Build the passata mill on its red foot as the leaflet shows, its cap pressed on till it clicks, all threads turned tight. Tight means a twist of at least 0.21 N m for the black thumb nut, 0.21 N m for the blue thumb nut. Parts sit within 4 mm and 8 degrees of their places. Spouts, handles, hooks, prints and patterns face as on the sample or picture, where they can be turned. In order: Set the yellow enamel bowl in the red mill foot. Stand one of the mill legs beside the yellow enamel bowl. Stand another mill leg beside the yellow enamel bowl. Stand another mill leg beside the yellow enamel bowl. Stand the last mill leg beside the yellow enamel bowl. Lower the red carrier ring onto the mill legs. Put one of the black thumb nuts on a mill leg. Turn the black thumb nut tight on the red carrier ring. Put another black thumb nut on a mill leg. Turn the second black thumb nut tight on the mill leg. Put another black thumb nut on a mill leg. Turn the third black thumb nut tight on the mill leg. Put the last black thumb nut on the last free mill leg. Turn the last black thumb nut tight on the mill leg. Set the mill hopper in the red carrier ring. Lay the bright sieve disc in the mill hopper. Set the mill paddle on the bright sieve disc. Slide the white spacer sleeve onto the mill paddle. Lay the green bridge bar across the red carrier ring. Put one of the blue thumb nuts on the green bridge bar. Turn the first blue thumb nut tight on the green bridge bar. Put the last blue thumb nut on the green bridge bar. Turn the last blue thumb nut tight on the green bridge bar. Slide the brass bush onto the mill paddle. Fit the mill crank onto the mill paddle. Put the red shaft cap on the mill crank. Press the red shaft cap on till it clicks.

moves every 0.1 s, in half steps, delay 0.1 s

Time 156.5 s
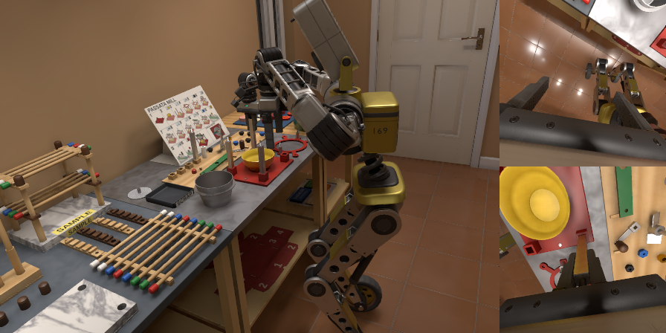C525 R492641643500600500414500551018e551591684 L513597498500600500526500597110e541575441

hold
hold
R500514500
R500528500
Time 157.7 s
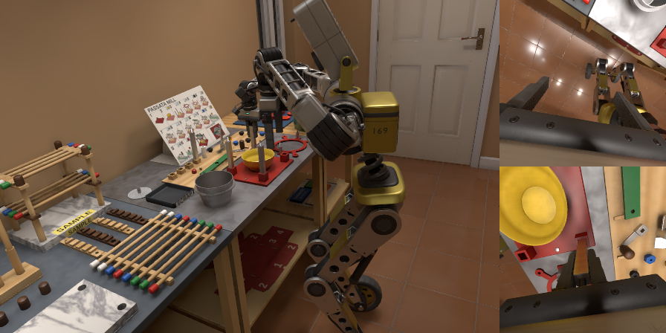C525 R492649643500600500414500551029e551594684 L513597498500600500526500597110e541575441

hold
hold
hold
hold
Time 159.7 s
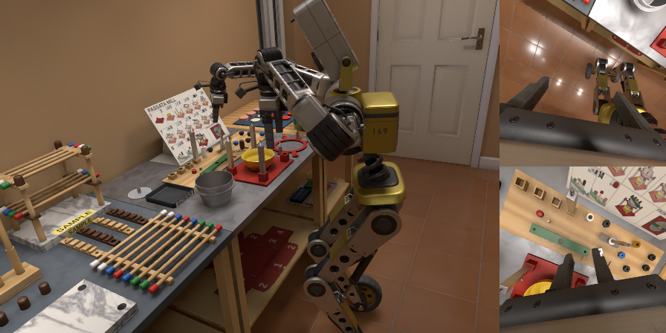C525 R452625644477596513485483597032e530582666 L513597498500600500526500597110e541576441

R390518502493556529500
R396522501490558531500
R420532502491552529500
R449540503491540525500
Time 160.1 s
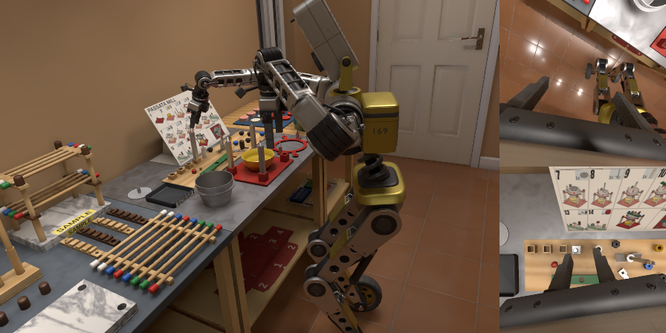C525 R427629643463591521536493593035e518586650 L513597498500600500526500597110e541576441

R475540504495522515500
R491532503499508506500
R498518500500502502500
hold
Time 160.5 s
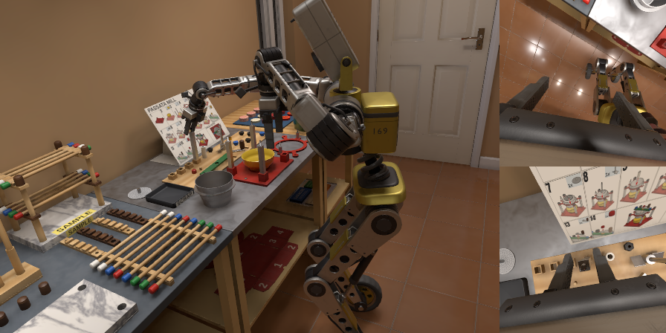C525 R422637644459588524550500586035e515591646 L513597498500600500526500597110e541576441

hold
hold
R500510500
R500522500
R500536500
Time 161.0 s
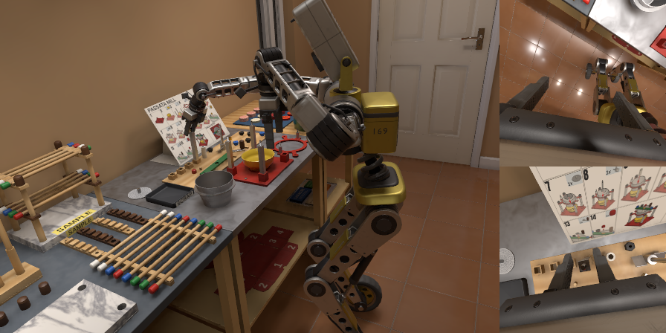C525 R422638644458588524550500586035e515592646 L513597498500600500526500597110e541576441

R500542500
R502538500
R502526500
R500516500
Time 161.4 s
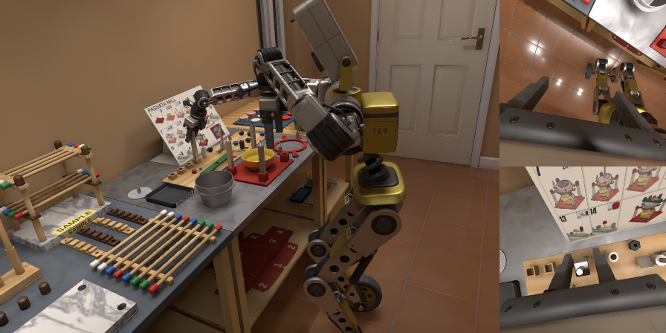C525 R422645644459588524550500587035e515595647 L513597498500600500526500597110e541576441

R500508500
hold
hold
R500498500500500500465
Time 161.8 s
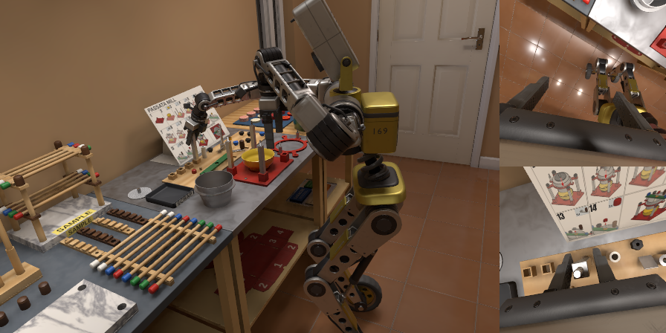C525 R422649644458588524550500586035e515597647 L513597498500600500526500597110e541576441

hold
hold
hold
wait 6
R500488500
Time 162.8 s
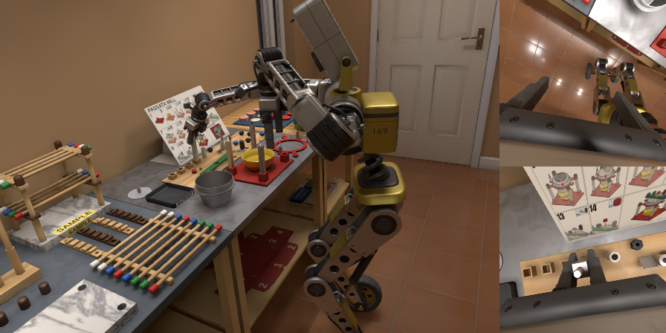C525 R422649644459588524550500586018e515597647 L513597498500600500526500597110e541576441

R500472498
R500452498500490500500
R505438497500476500500
R520438491500456500500
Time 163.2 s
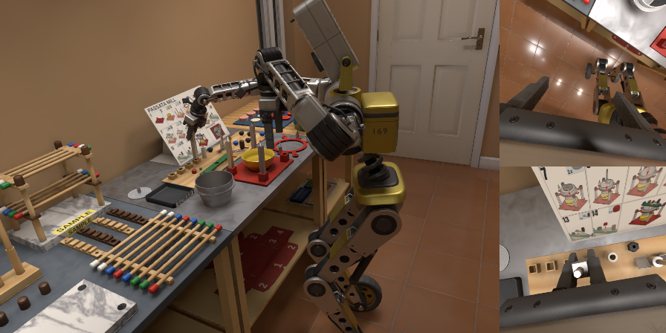C525 R422641644457588522545500589018e515594648 L513597497500600500526500597110e541576441

R537446484500440500500
R554456483498434500500
R567466480498432500500
R577476477500430500500
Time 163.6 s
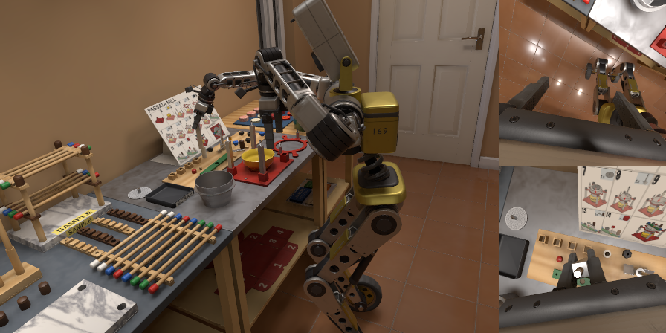C525 R429631641452588504508500600018e524589661 L513597498500600500526500597110e541576441

R586482475500430500500
R592488474498432498500
R596492475498432498500e555508545
R598492475500430500500e552506538
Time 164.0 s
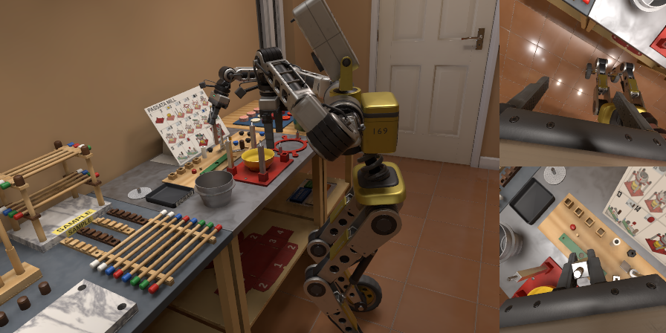C525 R448626636456588480457500590018e537591675 L513597498500600500526500597110e541576441

R600490475500430500500e547506531
R602492476500430498500
R602492478498430498500
R602492478498430498500
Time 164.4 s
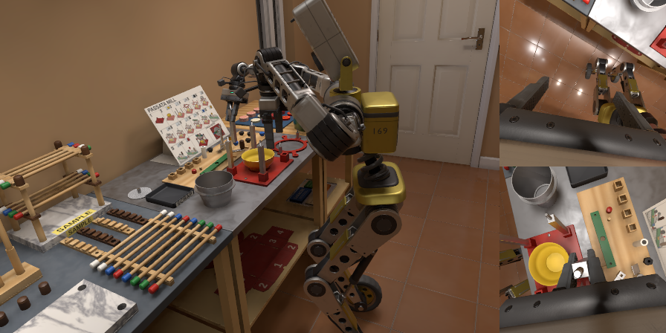C525 R470624631472588461418499557018e548592683 L513597498500600500526500597110e541576441

R604492478500430498500
R603492480500432498500
R603494482500432498500
R601496484498430498500
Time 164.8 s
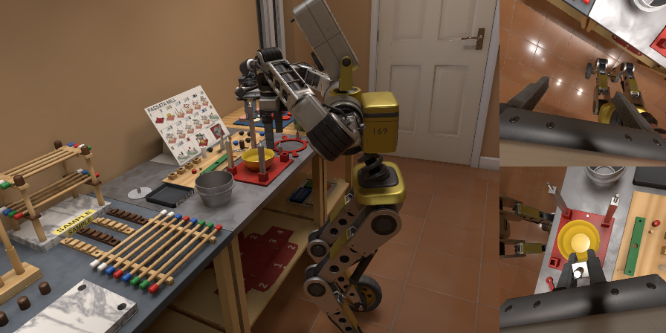C525 R495622626499588452400499501018e555594686 L513597498500600500526500597110e541576441

R596498485498430498500e511498504
R590504488500430498500e508498503
R583510489500430498500e498502500
R574522493500432498500
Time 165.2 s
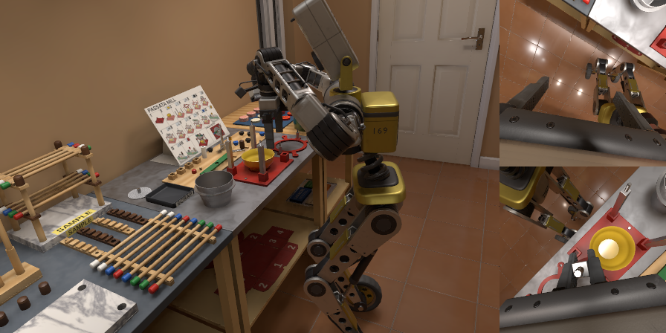C525 R516622623523588459413500450018e558594687 L513597498500600500526500597110e541575440

R562534495500434498500
R539548499500444500500
R518556501500458500500
R508546501500476498500
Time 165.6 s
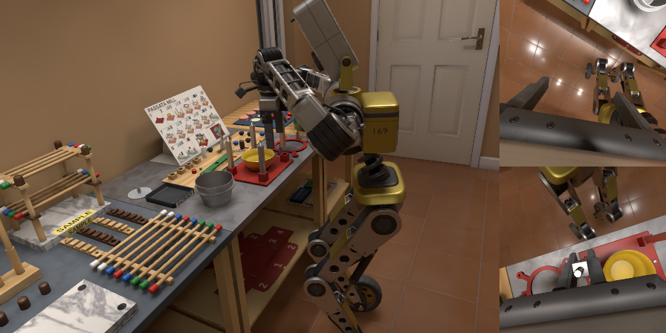C525 R527631622539588473444500417018e556597687 L513597498500600500526500597110e541576441

R502530500
R500514500
hold
hold
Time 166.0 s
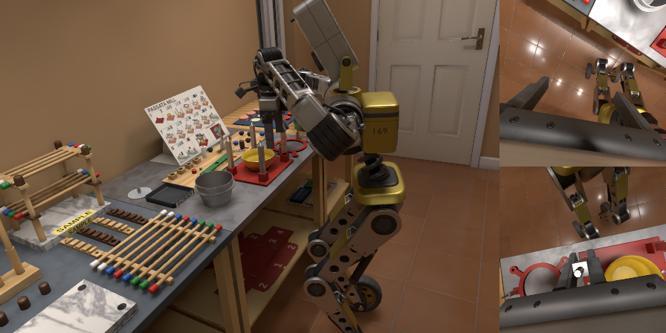C525 R528637622542588476450500413018e555600686 L513597498500600500526500597110e541575441

R498502500
R498506500
R498510500
R500512500
R500512500
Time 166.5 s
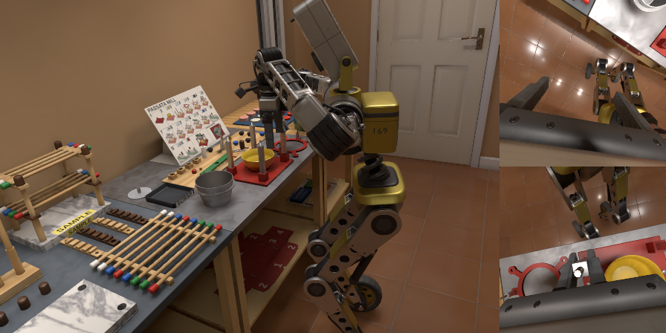C525 R527638622542588476450500413018e555601686 L513597498500600500526500597110e541576441

R500510500
R500506500
hold
hold
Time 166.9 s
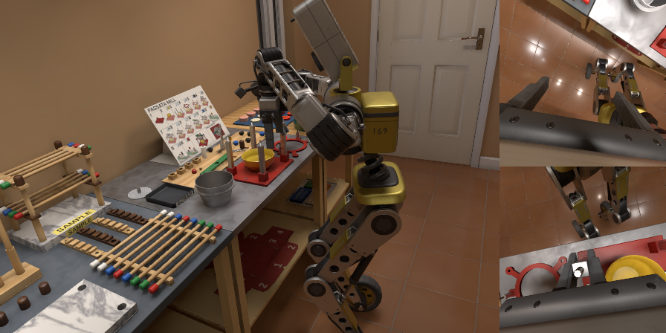C525 R527640622542588476450500413018e555602686 L513597498500600500526500597110e541576441

hold
R500514500
R500528500
R500532500
R500528500e502504500
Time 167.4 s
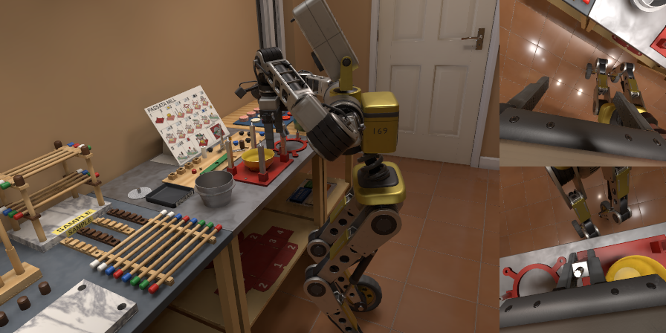C525 R527644622542588476450500413018e555603686 L513597498500600500526500597110e541576441

R500516500e504498503
hold
hold
hold
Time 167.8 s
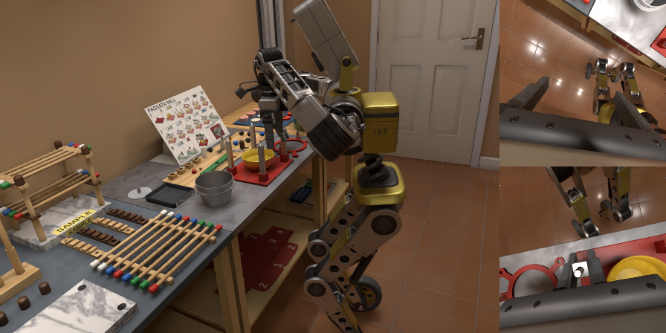C525 R528647622542588476450500413018e556603686 L513597497500600500526500597110e541576441

R500504500500500502511
hold
R500502500500500500500
hold
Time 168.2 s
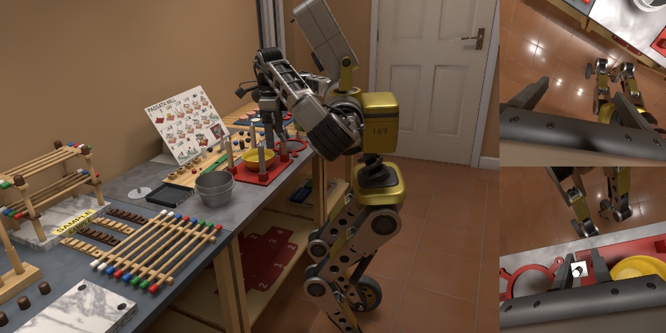C525 R527648622541588476450500413029e556604686 L513597498500600500526500597110e541576441

hold
hold
hold
hold
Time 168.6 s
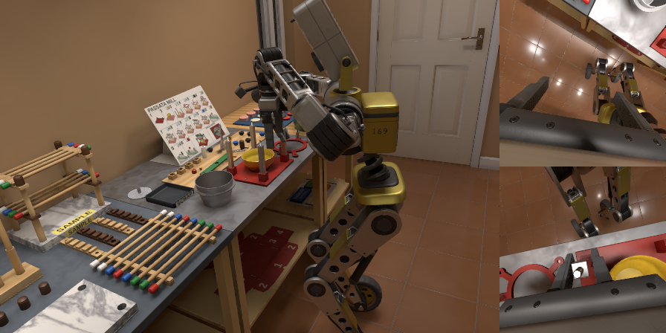C525 R527648622541588476450500413029e556604686 L513597498500600500526500597110e541576441

hold
hold
hold
hold
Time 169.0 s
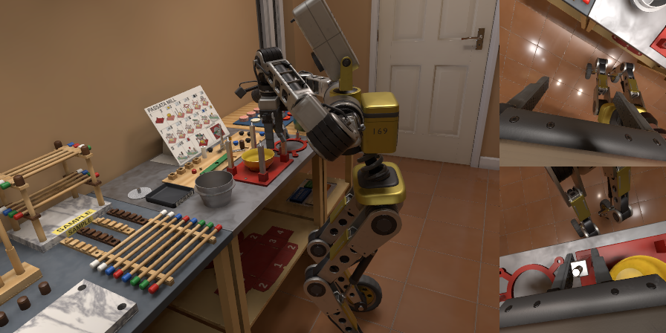C525 R527648622541588476450500413029e556603686 L513597498500600500526500597110e541576441

hold
hold
hold
hold
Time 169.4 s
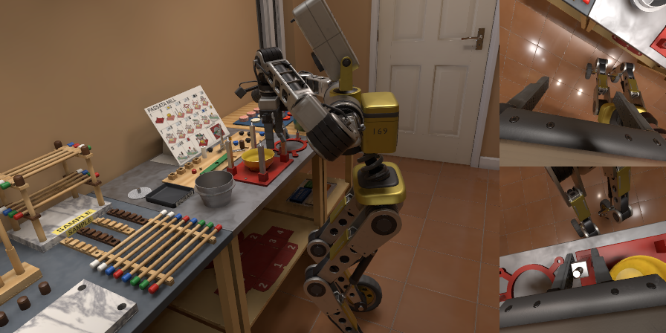C525 R527648622541588476450500413029e556603686 L513597498500600500526500597110e541576441

hold
R500498500
R500486500
R500468500
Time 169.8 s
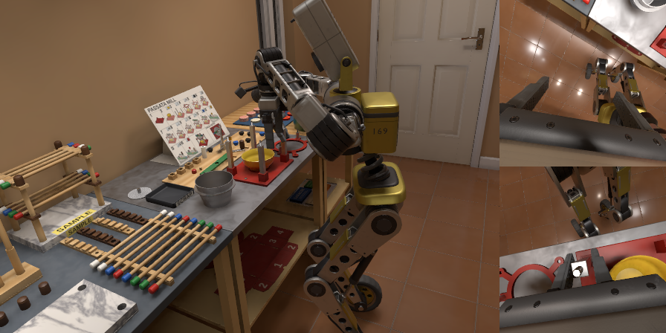C525 R527647622541588476450500413029e556603686 L513597498500600500526500597110e541576441

R500440500
R498418500
R500412500502500502500
R499420506503500505500
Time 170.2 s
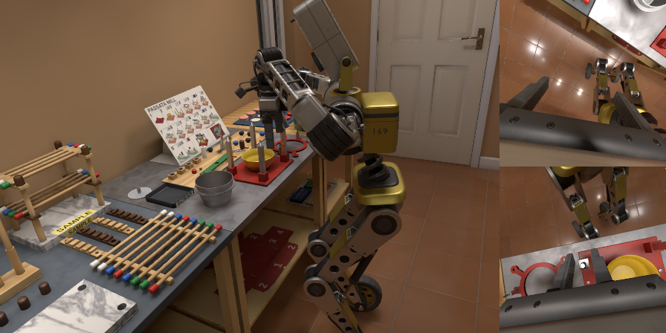C525 R527633622541588476450500413029e555600686 L513597498500600500526500597110e541576441

R495450526504500509500
R491484551508500514503e532488512
R488514577511500518500e555500520
R486538591513500521504e565508520
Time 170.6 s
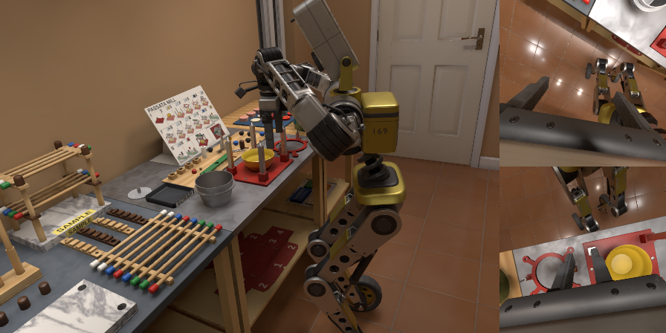C525 R526624628535592480450500413029e557595687 L513597497500600500526500597110e541576441

R487566583514500523500
R488586565516500523500
R490598545516500523500
R491604527514502525500
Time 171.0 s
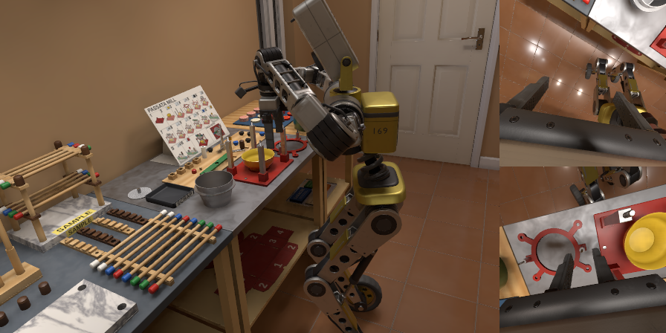C525 R523640647516598491450500414033e572598691 L513597498500600500526500597110e541576441

R493602515512502523500
R494592509511500518500
R497568504508500512500
R500542502503500507500
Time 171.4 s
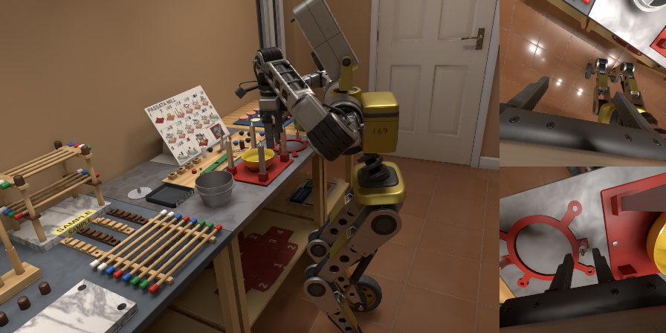C525 R522661650502600499449500414033e580602692 L513597498500600500526500597110e541576441

R500518500
hold
hold
R498514500
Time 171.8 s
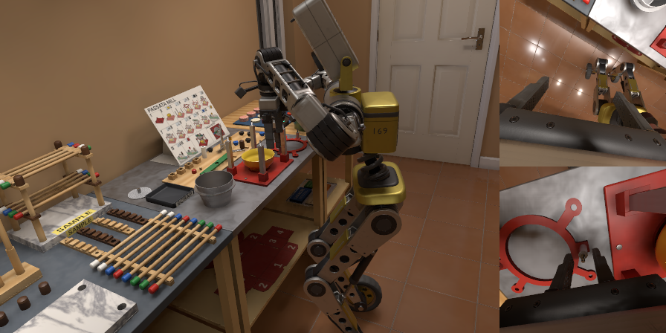C525 R522665650500600500449500414033e581603692 L513597498500600500526500597110e541576441

R498528500
R500534500
R500532500
R500522500
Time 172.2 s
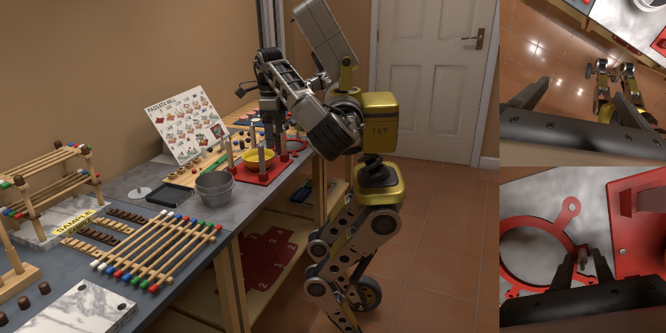C525 R521670650500600500449500414033e580604691 L513597498500600500526500597110e541576441

R500508500
R500502500
R500500500500500500467
R500500500
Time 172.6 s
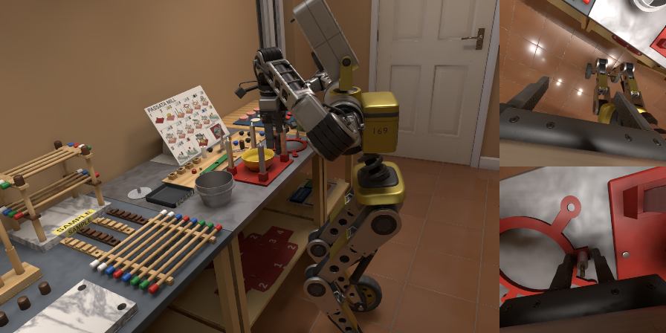C525 R521673650500600500449500414033e579605691 L513597498500600500526500597110e541576441

hold
hold
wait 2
R500486500
R500468500
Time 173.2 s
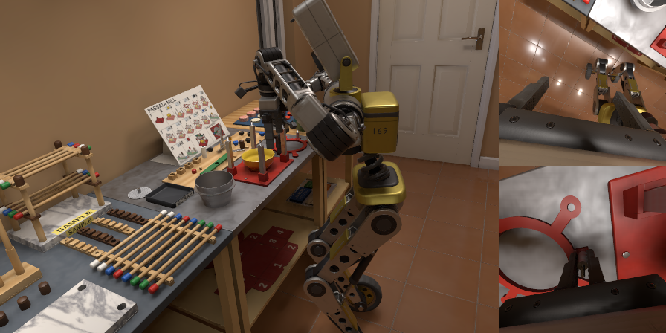C525 R521673650500600500449500414016e579605691 L513597498500600500526500597110e541576441

R500438500502500498500
R500412498
R499398496
R495392493
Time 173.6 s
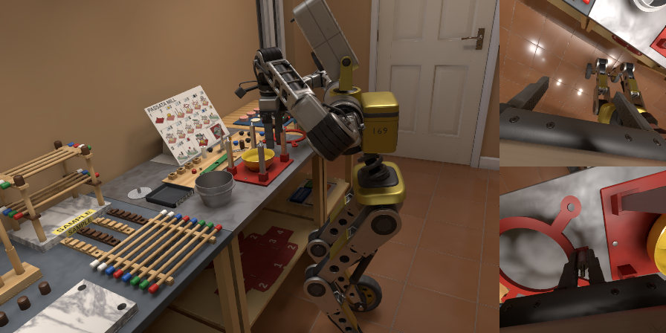C525 R521657650500600500449500414016e580602692 L513597498500600500526500597110e541576441

R490392488e470476499 Le500500500
R487394483
R482398474
R474404463
